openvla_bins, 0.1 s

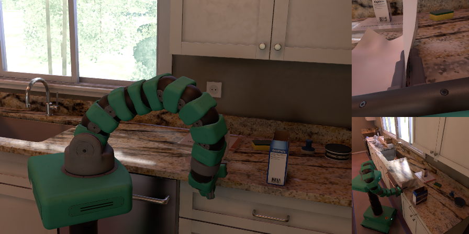R 166 185 1545, 31 -18 93, 95 -4 -32, 2. Camera 619, 3 -97 -26

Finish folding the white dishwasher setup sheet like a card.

131 128 128 128 127 132 0
